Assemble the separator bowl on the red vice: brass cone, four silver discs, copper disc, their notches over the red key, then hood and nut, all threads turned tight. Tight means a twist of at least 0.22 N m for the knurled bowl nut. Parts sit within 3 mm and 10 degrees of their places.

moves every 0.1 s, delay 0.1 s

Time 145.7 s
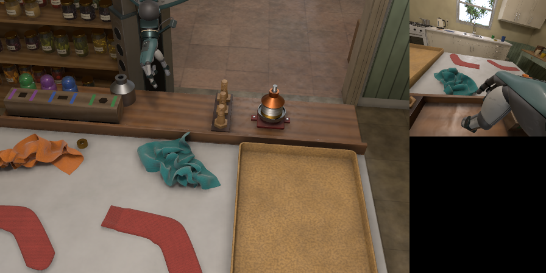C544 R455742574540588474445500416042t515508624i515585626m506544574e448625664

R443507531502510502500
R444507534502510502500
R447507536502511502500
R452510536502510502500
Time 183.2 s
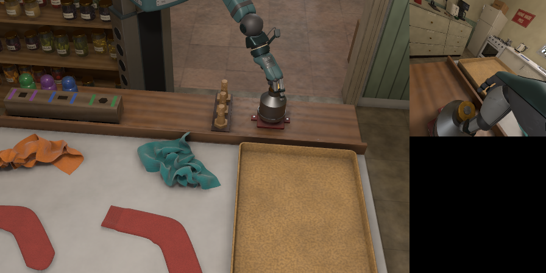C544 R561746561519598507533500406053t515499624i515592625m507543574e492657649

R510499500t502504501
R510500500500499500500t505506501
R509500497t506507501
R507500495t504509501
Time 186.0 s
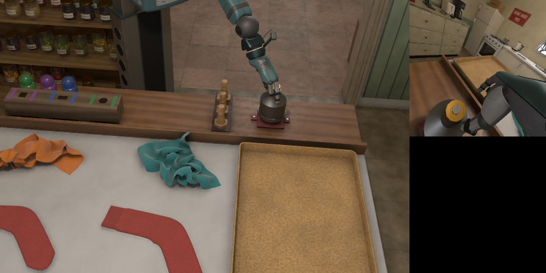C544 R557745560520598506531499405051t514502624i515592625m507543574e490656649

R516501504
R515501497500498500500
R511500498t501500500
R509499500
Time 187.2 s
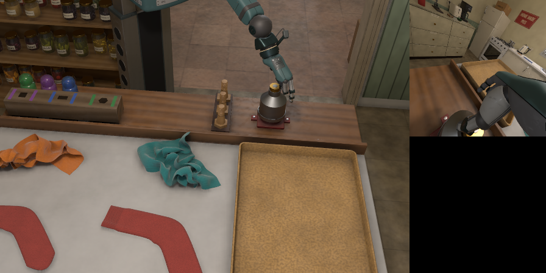C544 R568746559519598508535501406052t521501624i515592625m507543574e496666648

R500500491t494508501
R503500492t492508501
R512501493500499500500t490505500
R516501496500498500500t490502499
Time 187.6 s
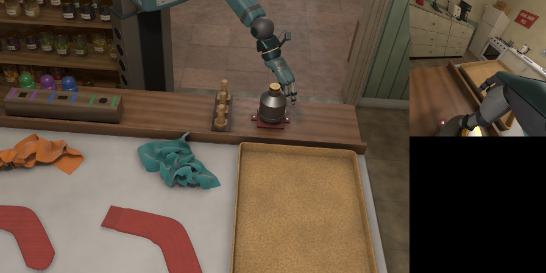C544 R570745555519598508535501406045t516508625i515592625m507543574e497672646

R511501500t497496499
Rt501493499
Rt503494500
hold
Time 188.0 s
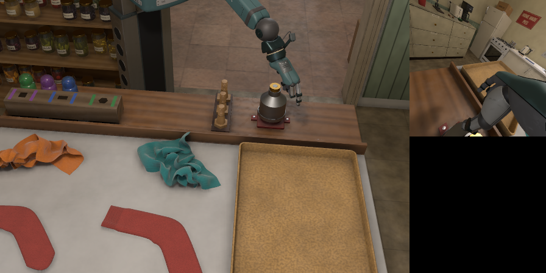C544 R573746555519598508536500407050t514503624i515592625m507543574e498675646

R503500508498494503500t501505500i500495500
R507499522495484509500t501504500
R504498531493479512500t500504500i500495500
R494498531493480511500t500504500i500495500
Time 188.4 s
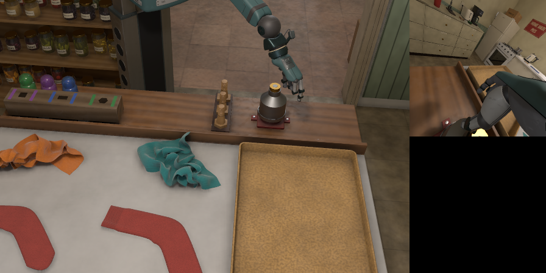C544 R575746561510599505550500413045t515506624i515588625m507543574e499672648

R483499524493483510500t500504500i500495500
R475500515493485509500t500504500i500495500
R476500507495490507500t500504500i500495500
R483500499498496504500t500504500i500495500
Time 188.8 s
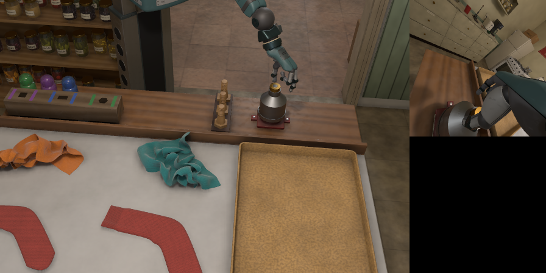C544 R565745569495600494570499428037t515511624i515581625m507543574e495655653

R488500494500500501500t500504500i500495500
R491500493500502500500t500503500i500495500
R493499495t500504500i500495500
Rt500504500i500495500
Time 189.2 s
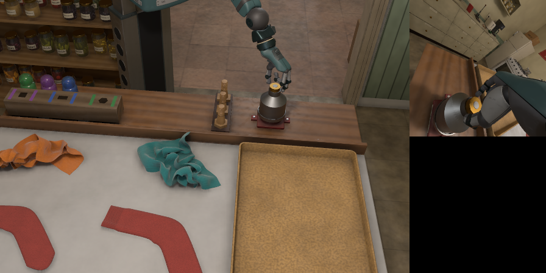C544 R561745567494600494569500428029t515515624i515575625m507543574e494655653

Rt500504500i500495500
Rt500504500i500495500
Rt500504500i500499500
Rt500505500
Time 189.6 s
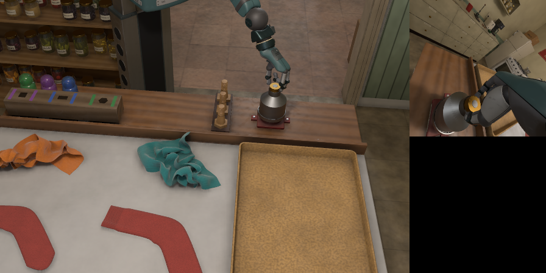C544 R561745567494600494569500428022t515520624i515572626m507543574e494655652

Rt500505500
Rt500505500
Rt500505499i500493499
Rt501514497i502483496m500500498
R499500499502503499500t502523493i503474492m500500497
R499500499504508496500t502525492i504474491m500500497
R498500499505512494500t502526492i504473491m500500497
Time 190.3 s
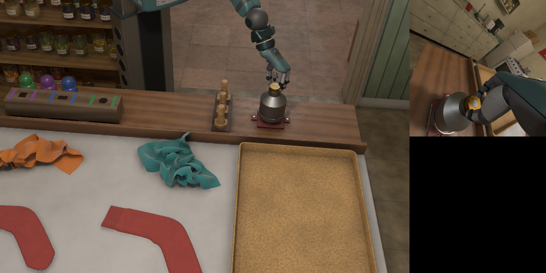C544 R561745567495600496567500425018t515524624i515570625m507544571e493655652

R498500499505513493500m500500497
R498500499505513493500m500500497
R497500499505513492500t506526492m500500497
R497500499504512492500
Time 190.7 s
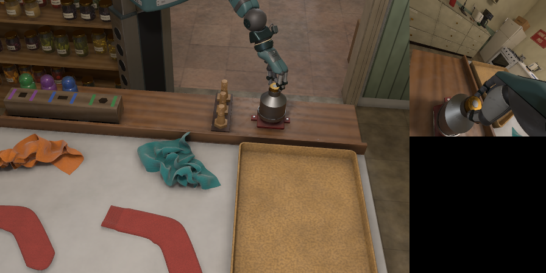C544 R561745567506600503552500415017t511524624i516569625m507544568e493654652

R497500499504512493500t509526492m500500497
R497500499503509494500
R497500499
Rt511525492m500501498
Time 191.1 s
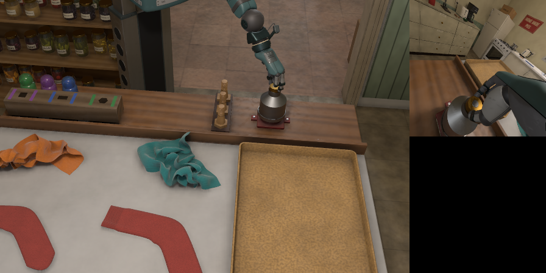C544 R561745567516599506539500408017t510525624i516569625m507544565e492653652

R498500499501501500500
hold
Rt512525492
Rt506513498i500486497
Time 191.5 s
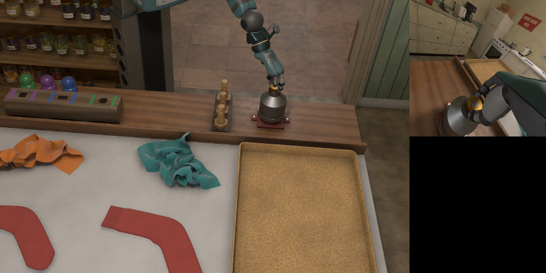C544 R561745567516599507539500408017t510525624i516569625m507545563e492653652

Rt499500500i500499500
Rt499498500i500502500
Rt500496500i501504500
Rt502493500i500506500m500499503
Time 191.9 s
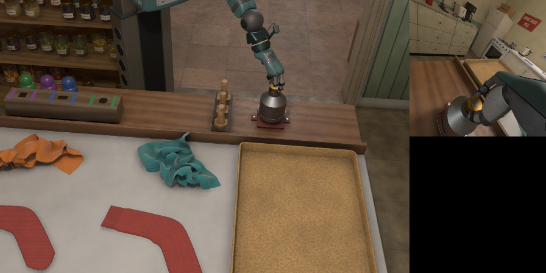C544 R561745567516598507539500408020t510523624i516572626m507545563e492653652

Rt503494500m500499506
Rt504497500i499502499m500500506
Rm500500506
Ri499499500m500500505
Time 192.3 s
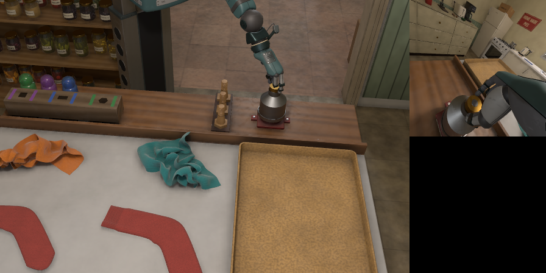C544 R560745567516598507539500408028t513517624i516577625m507544569e492653652

Rm500500504
R500499500498496503500
R501500500496489507500
R503500501494483511500
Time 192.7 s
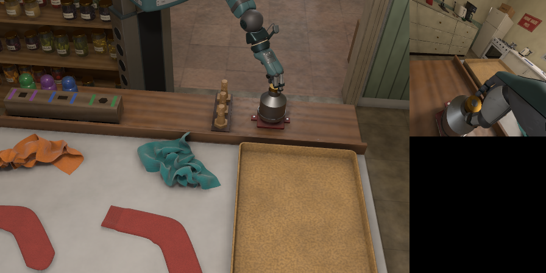C544 R560745567513599506543500410028t514517624i515576625m507544574e492654652

R503500502492480512500
R502500502492482510500
R501500502494486508500
R501500501497491505500
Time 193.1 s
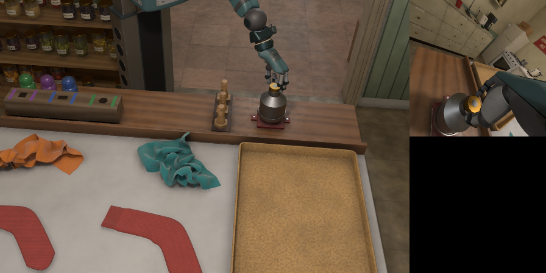C544 R561745567497600496565499424028t514517624i515576625m507544574e493654652

hold
hold
R500500500
hold
hold
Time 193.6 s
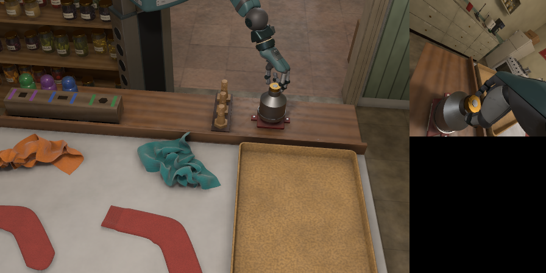C544 R561745567493600494569500427028t514517624i515576625m507544574e494655652

Rt501505501i500495500
hold
Ri500494500
Rt500505500i500499500
Rt500503500
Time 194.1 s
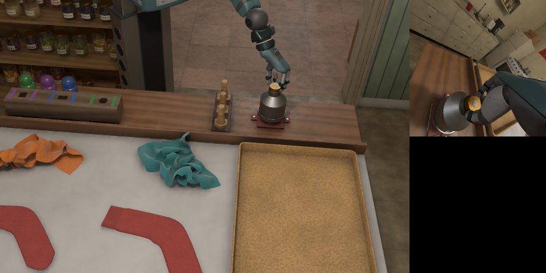C544 R561745567494600494569500427021t515522625i515572626m507544574e494655652

Rt501510498i501489498m500500499
Rt502519495i503479495m500500497
Rt502526492i504472491
Rm500500497
Rt501524493i502475492m500500497
R500500500500501499500t501516496i501483496m500500497
R499500499502505497500t500512497i501487497m500500497
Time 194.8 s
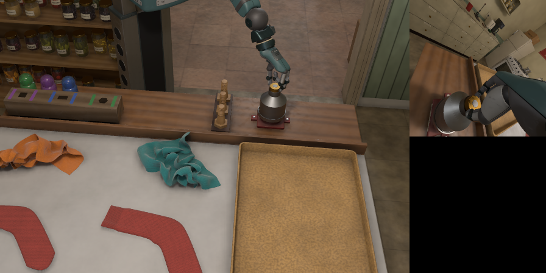C544 R561745567494600494568500427019t515524625i515570625m507544568e494655652

R498499499505510495500t501513497m500500497
R498500499506512493500i502486497m500500497
R498500499505513493500m500500497
R498500499505513493500t504516496i502483496
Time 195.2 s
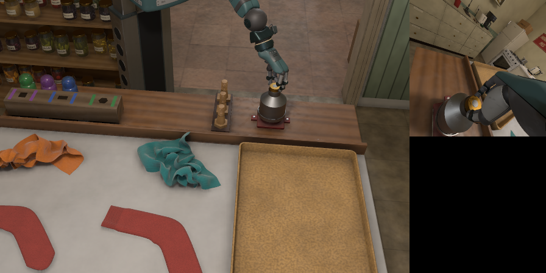C544 R561745567503600502556500417019t512524624i516570626m507544565e493654652

R498500499505512492500t505518495i502481494m500501498
R497500499504512492500t506521494i502479493
R497500499503511493500t508523493i502476492
R497500499502507496500t509526492i502475491
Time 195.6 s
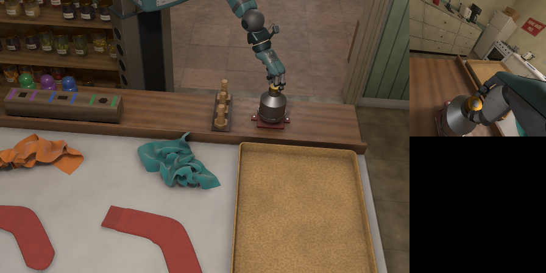C544 R561745567515599506541500409018t510524624i516569625m507545563e492653652

Rt511526492i503474491
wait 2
Rt505514497i500487497
Rt499500500i499500500
Rt499498500i499502500
Rt500496500i499503500
